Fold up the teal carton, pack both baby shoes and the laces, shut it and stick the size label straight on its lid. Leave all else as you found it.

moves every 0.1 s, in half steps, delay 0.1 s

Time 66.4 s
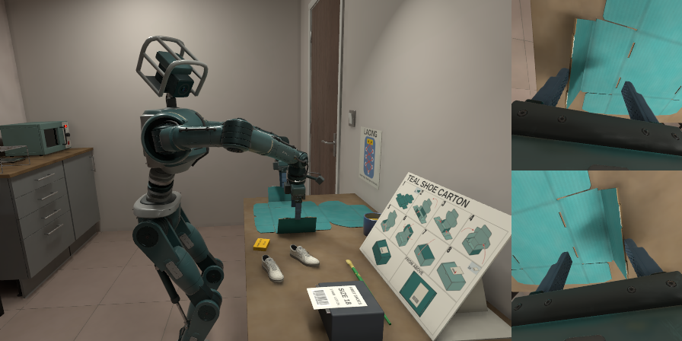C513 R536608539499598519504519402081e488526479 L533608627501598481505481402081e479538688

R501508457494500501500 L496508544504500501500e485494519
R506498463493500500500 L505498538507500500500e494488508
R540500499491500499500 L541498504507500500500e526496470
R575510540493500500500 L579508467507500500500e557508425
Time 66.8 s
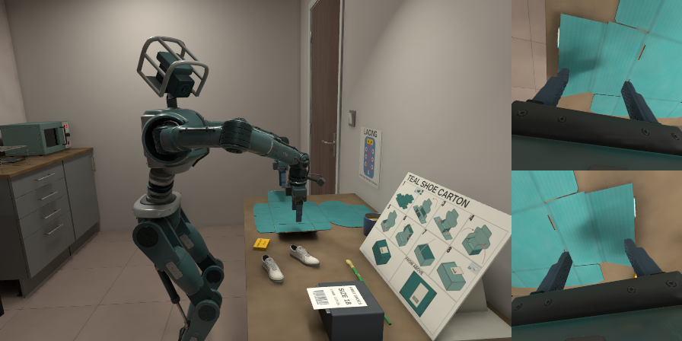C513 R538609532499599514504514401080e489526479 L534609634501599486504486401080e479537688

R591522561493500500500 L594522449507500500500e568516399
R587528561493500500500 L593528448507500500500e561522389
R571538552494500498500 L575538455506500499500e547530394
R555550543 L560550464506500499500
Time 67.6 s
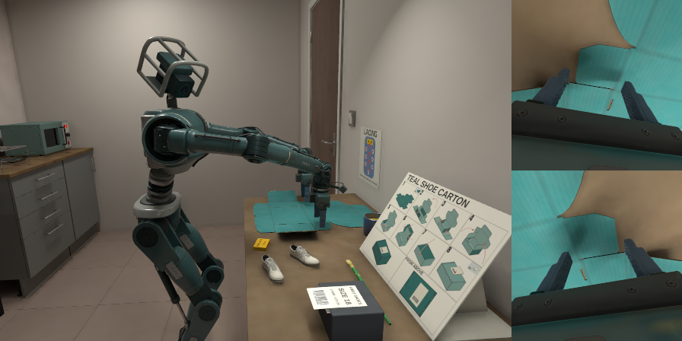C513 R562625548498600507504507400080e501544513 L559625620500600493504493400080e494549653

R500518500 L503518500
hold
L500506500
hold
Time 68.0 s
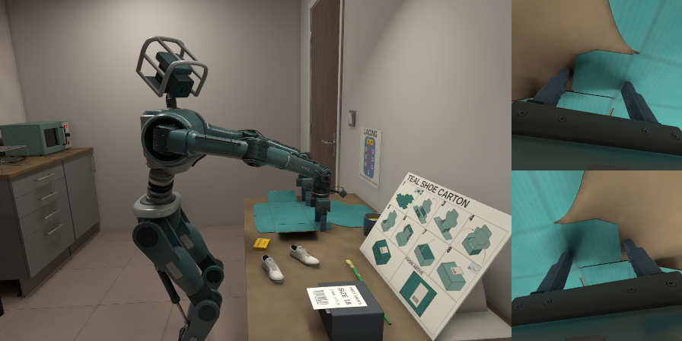C513 R563627548499600506504506400080e501544513 L560627619501600493504493400080e494550652

hold
R500506507 L500504493
R501504513502498501500 L500502486
R500504514 L500502483
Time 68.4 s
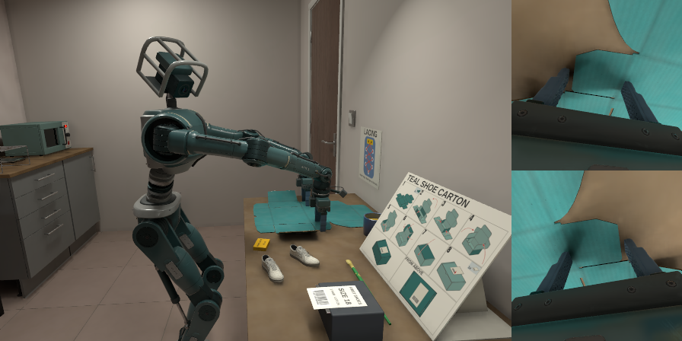C513 R563627549499600506504506400081e501545514 L560628619501600494505494400081e494550651

R499502512 L499500487
R500494510 L500492493
R499484509504500501495e504484498 L501482496497500500495
R499472509507500500500 L500472493493500500500
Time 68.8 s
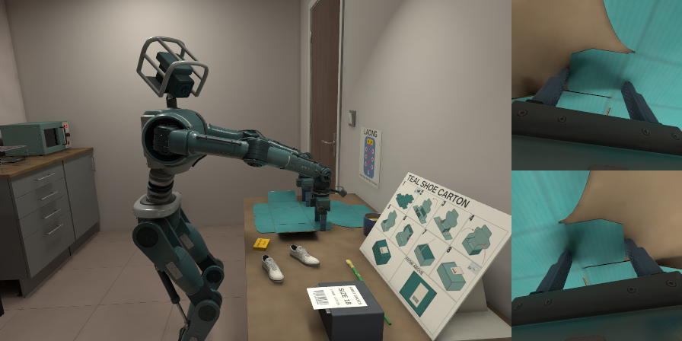C513 R563627550499600506505506400081e501543514 L560627618500600494504494400081e494549652

R498466510512498501488 L498468489488500499488
R499464509516498501500 L500464490484500499500
R499462516520500502484 L500462483478500499484
R497464518523500502500 L501464481478500499500
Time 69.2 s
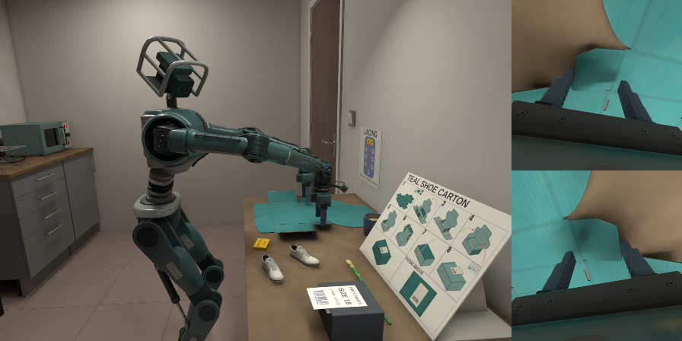C513 R563620549499599512505512401064e501540509 L560620618501599487505487401064e493547658

R497468525523500502482 L501468474477502498482e498488520
R495478531523498502500 L500478468477502498500
R497488539523498502484 L500488461476502500484
R496500544525498503500 L502502455476502500500
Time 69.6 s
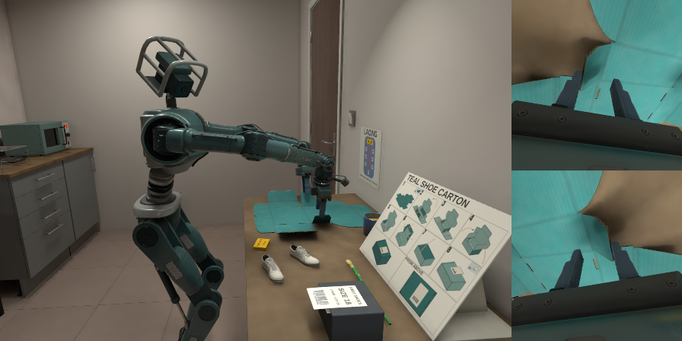C513 R563612552499597526504526403040e500538504 L560612616502597474505474404040e492544662

R496514551524500504495 L502516448476502500495
R495526555521500505500 L503528443480500501500
R495538560517498504500 L501540442484500501500
R495554555510498502500 L502554448489500502500
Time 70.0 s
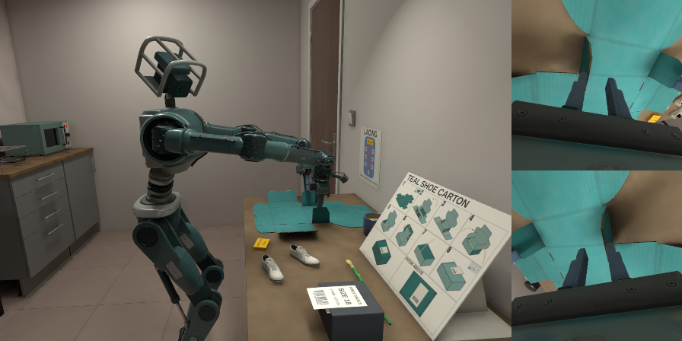C513 R562608562498592540504540408028e500541507 L560608605503592460504460408027e493547659

R495564545 L503564458
R499544543e505520538 L505540457
R497526532 L499526467
R498528523 L499530477
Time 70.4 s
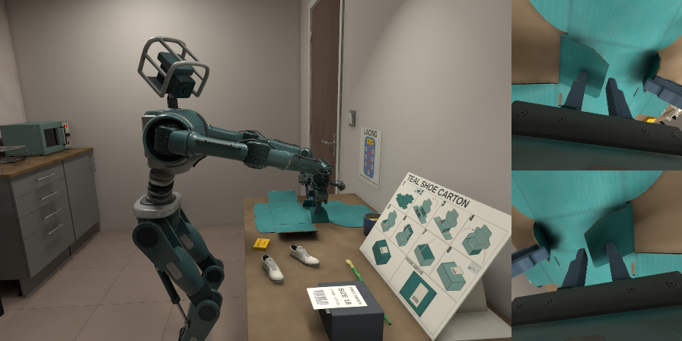C513 R562618571497591542504542409030e501546514 L561618597502590457505457410030e493552651

R499530516 L501530484
R500520507 L503520492
hold
R501490496 L499490504
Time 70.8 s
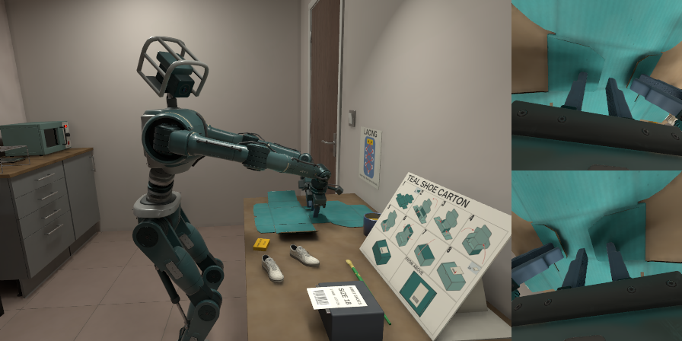C513 R562623574497591542504542410030e501549517 L561623594502590457505457410030e493554647

R501474488 L499474512
R502456477496500499500 L500456524504500501500
R501448467490500500500 L499448533510500500500
R503452458486500500500 L497452542516500501500e503458531
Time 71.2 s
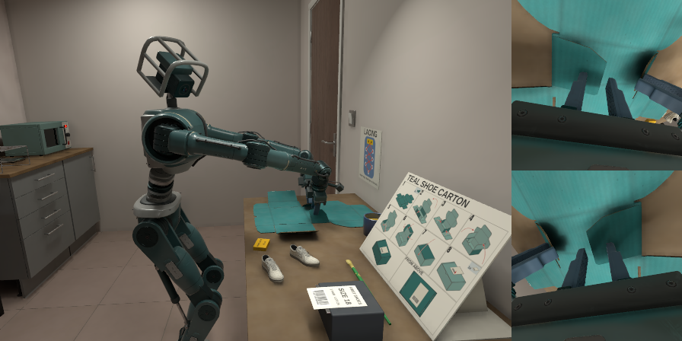C513 R562617570497591540504540409030e501544512 L561617597502591459505459409030e493550653

R501460454478500499500 L492460546520502502500e500456527
R489458468474500499500 L478456538524508500500
R473452486470500498540 L457452531527518497504
R453460508468500500540 L432460521525530496500
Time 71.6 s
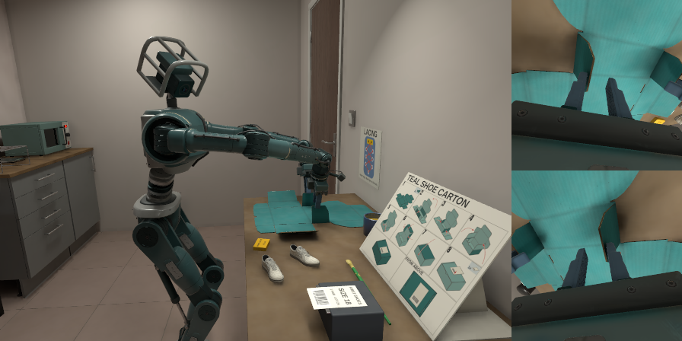C513 R560607563498597525505525403030e501533508 L557607605501596474501474404031e493540661

R438478522471500499540e499442512 L412480514521540495500
R434506532478498499540e502460518 L395500507516552494500e479478558
R439526531483500500534 L386510503512558494500e475482556
R454546527487500501500 L389516495511562495500
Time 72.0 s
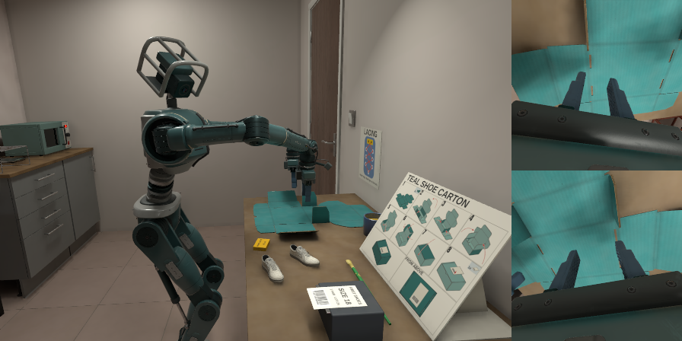C513 R548605567499600507505507400064e502525512 L538604608501599487469488406034e489535673

R470558523490500500500 L397520487511562495500
R483568517493500500500 L408522477509564494500
R490570510496500499500 L420524471509564494500
R495568507e501536523 L430526463509564494500e512500479
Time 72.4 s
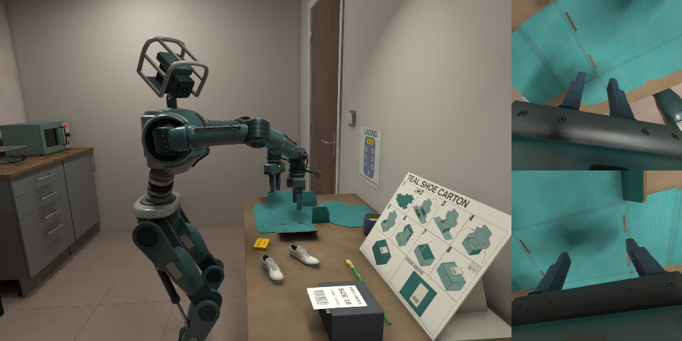C513 R542617572499600499505499400085e503532517 L517608605502600494430497428034e487535676

R498562503e501532520 L438530456509564494500e519498467
R499550502 L442530454507564493500e519508459
R498538499 L445532457507562493500e518514457
R501526498 L455538456506552495500e518518454
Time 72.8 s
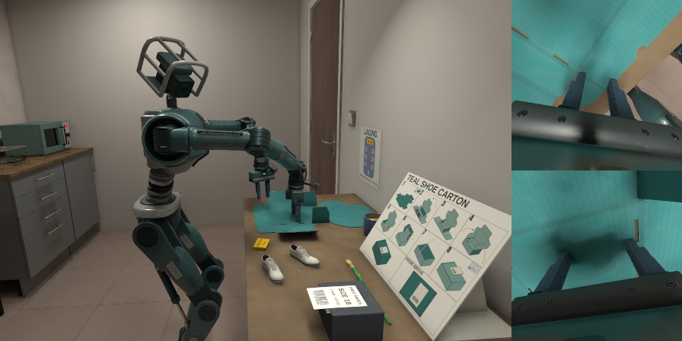C513 R542627572499600499505499400084e503537520 L504613597506600499406505467034e491536668

L470548459505542496500e516522453
L488550465504526498500
L498550474501514498500
L504544483500506500500
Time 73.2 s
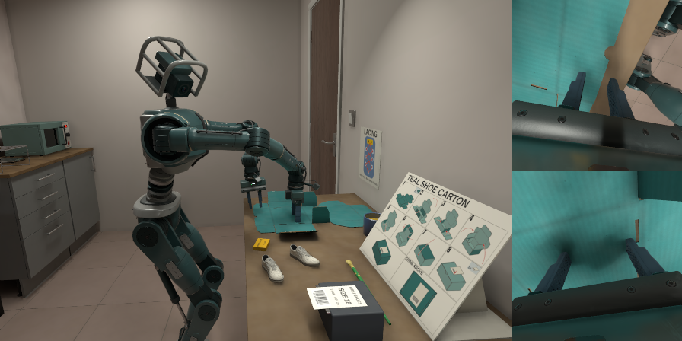C513 R542627572499600499505499400084e503537520 L498623589509600500401509493034e494542659

L505534493
L506520499
L504510501
R500526500
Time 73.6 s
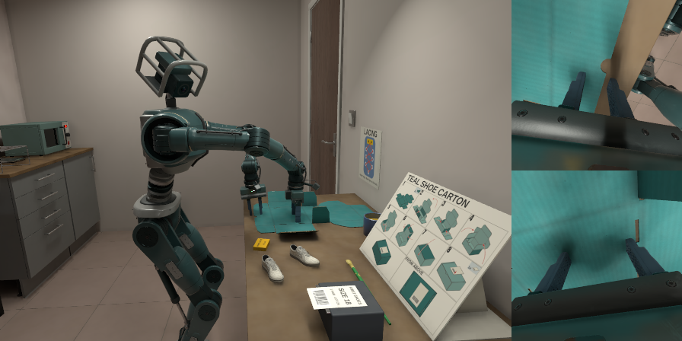C513 R542627572500600499505499400084e503537520 L498627587509600500400509495034e494544657

hold
hold
R500528500 L509508501
R500530500 L515504503
L518504503
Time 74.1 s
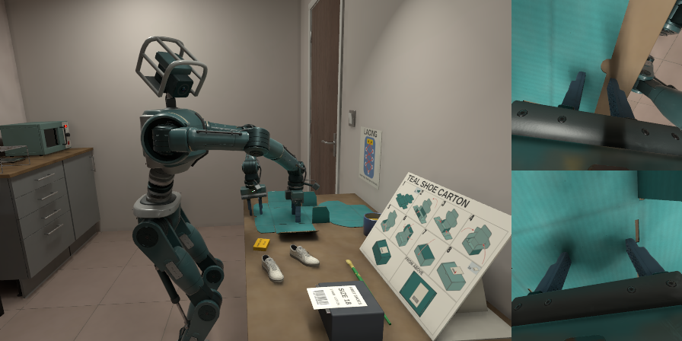C513 R542627572500600499505499400084e503537520 L498627587508600500400508496035e494544657

L520502502501498496500
L518492503501498491500
L513480502501500484500
L514468500500500476500
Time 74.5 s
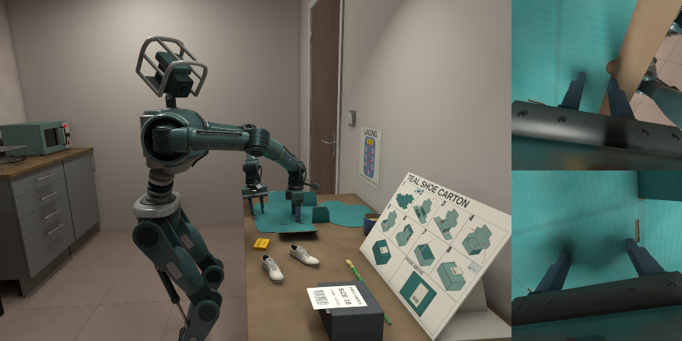C513 R542627572500600500505500400084e503537520 L500626588513599501401513496035e494543657

L517460500501498471500
L523456502501498467500
L522460501501500467500e505470489
L524464500502500470500
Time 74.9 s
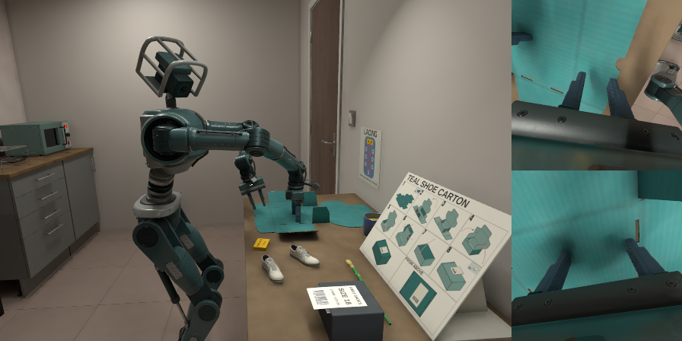C513 R542627572500600499505499400084e503537520 L503617588535594501406535495034e495537656

L524468500502500472500
L518482503501500484500
L509496501500500493500
hold
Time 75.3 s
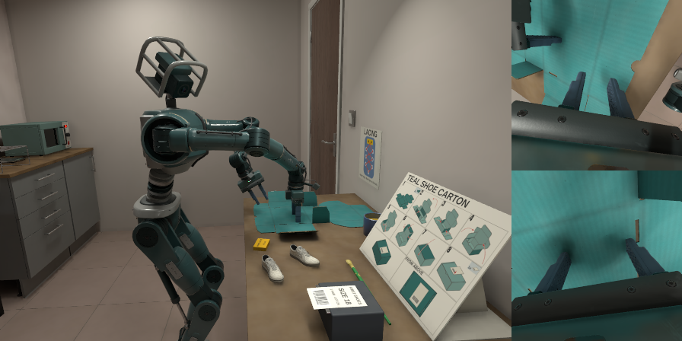C513 R542627572500600499505499400084e503537520 L506613588547588502412547495034e495535655

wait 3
L504504501
L507504500
hold
L506504502
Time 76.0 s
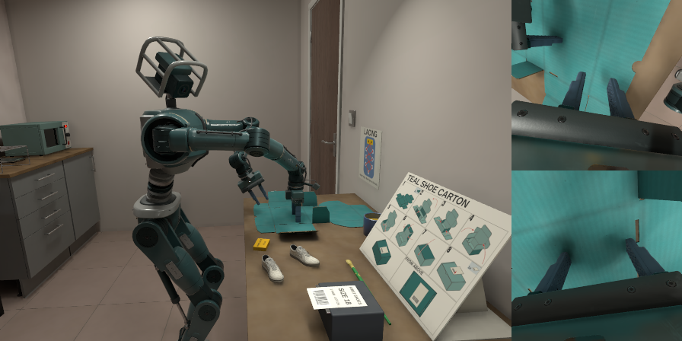C513 R542627572500600499505499400084e503537520 L507613588548588502412548495034e495535655

hold
hold
L480514508498500528500
L460526516498500552500
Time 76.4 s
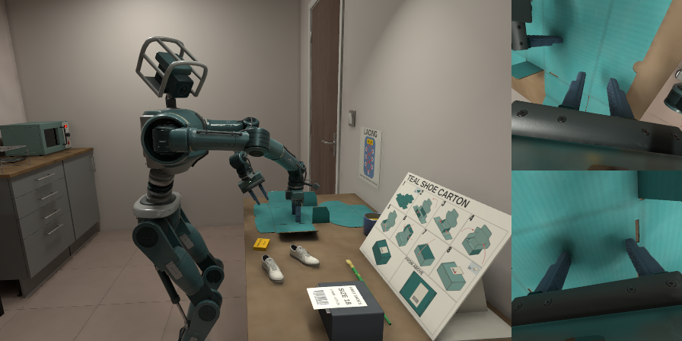C513 R542627572500600499505499400084e503537520 L506613588546589502411546496034e495535656

L459536513498500555500
L470542501498502545500
L486548492497502529500
L498550489497500518500
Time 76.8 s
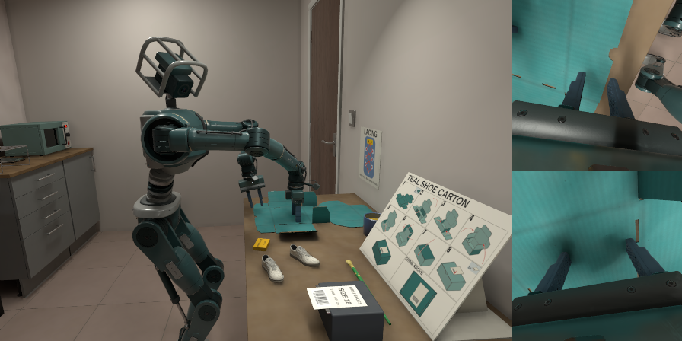C513 R542627572500600499505499400084e503537520 L498621590512599500401512496034e494540660

L503546492e501522484
L505534493
L506520499
hold
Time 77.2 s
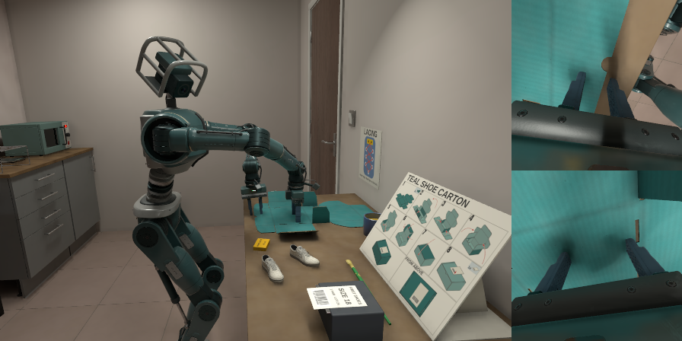C513 R542627572500600499505499400084e503537521 L498628588507600500400507495034e494543658

R498530499
hold
hold
L510510500
L517508500
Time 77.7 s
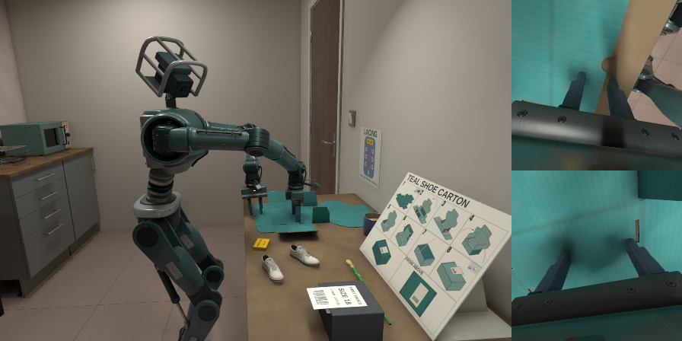C513 R542627572500600499505499400084e503537520 L498628588507600500400507496034e494543658

L520506499
L523504499
L520496499500498490500
L514484500501498481500
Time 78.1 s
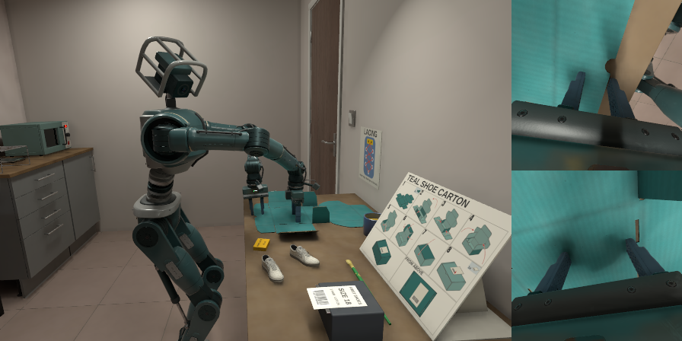C513 R542627572500600499505499400084e503537520 L500628588506600500400506496036e494543658

L517468500501500474500
L522460501500500468500
L527456500500498466500
L532456500501498464500
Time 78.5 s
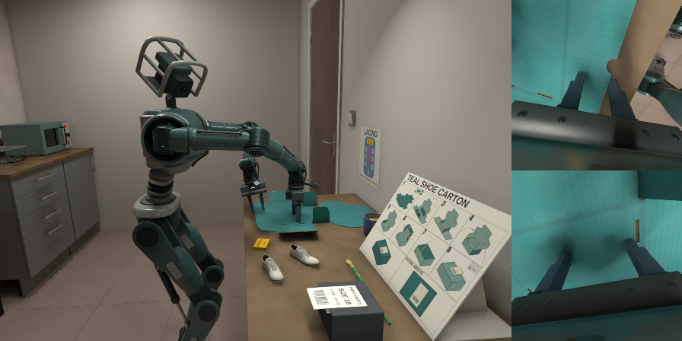C513 R542627572500600499504499400084e503537521 L501622588523597500403523496036e494539658

L532460500501500467500
R495530497 L524470500501500471500
L517482500501500481500e504482488
Le502492494
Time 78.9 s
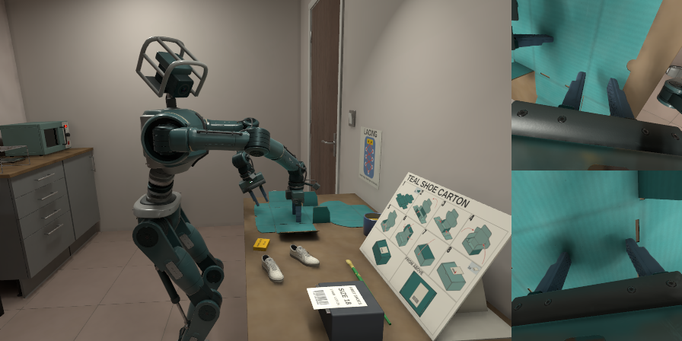C513 R542627572500600499504499400084e503537521 L507614588545589501411545495034e495535656

hold
hold
R491522496 L462514515500500507530
R483516496 L423524529500500514500
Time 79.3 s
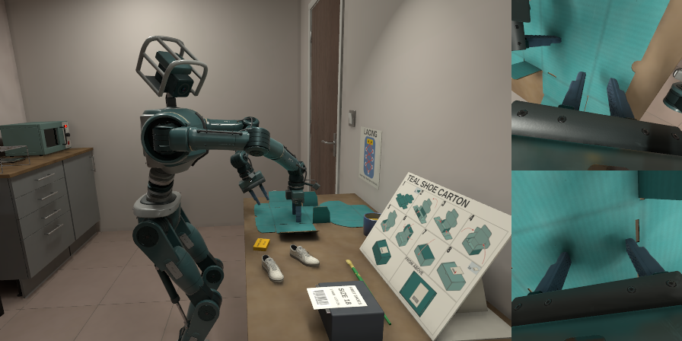C513 R542627572500600499504499400084e503536521 L507613588546589501411546496034e495535656

R466514496 L411530533500500517500e494520523
R449514496 L423532527500500514500e495520514
R446514497 L443538521499500512500
R446514497 L464542516500500510500
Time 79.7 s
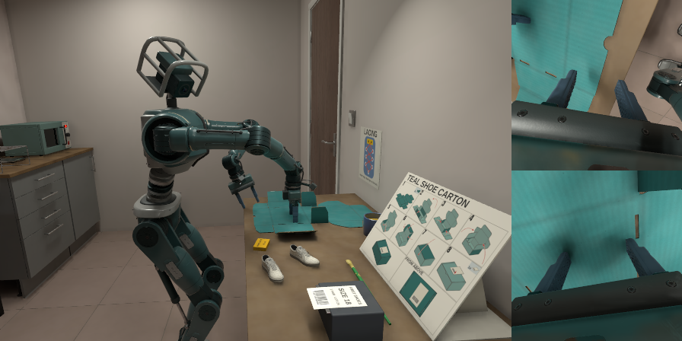C513 R537627572501600499505499400084e503534517 L489620595536593501407536496064e494540660

R446514497 L486546510
R446514497 L502544504
R463514496 L507528500
L503512500
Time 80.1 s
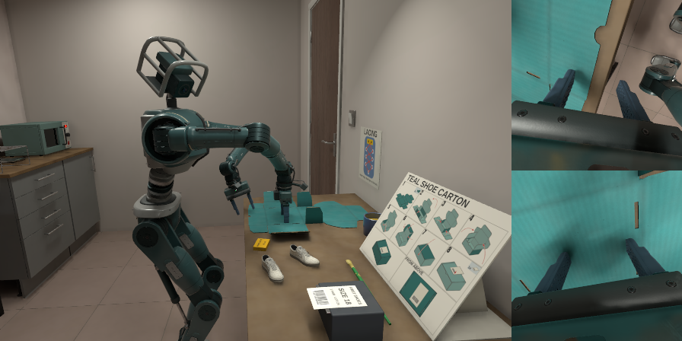C513 R528627572501600499505499400084e502532514 L487628596533595501406533496064e493545660

hold
hold
hold
L500500500
L498498499
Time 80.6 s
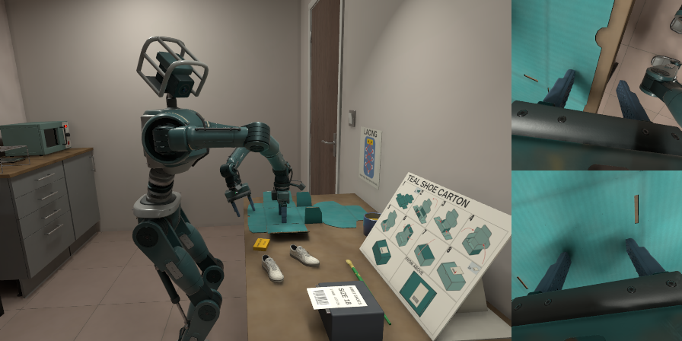C513 R527627572500600499505499400084e502532514 L487629596533594501406533496064e493545660

hold
hold
hold
R490506498 L506506502500502500500
R490500498 L510510502500504500500
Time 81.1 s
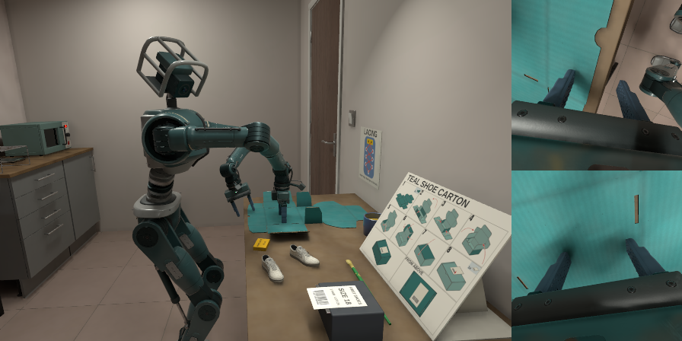C513 R527627572500600499505499400084e502532514 L487629596533594501406533496064e493545660

R494492498 L508514503
R498486499 L500516500
L488514499
R503496500 L478514499
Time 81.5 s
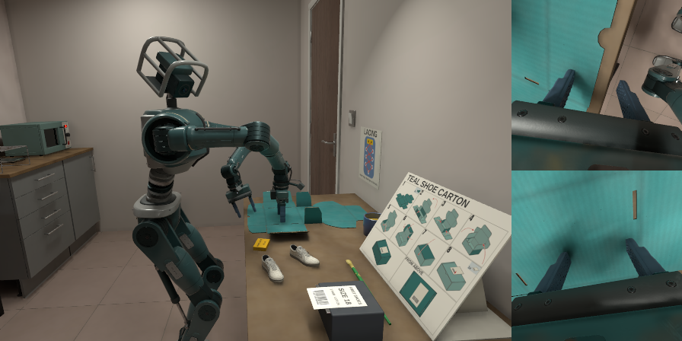C513 R526625571499600499505499400085e502531513 L488630597534594501406534497065e492546660

L471512499
L464512499
L463512501
L467510501
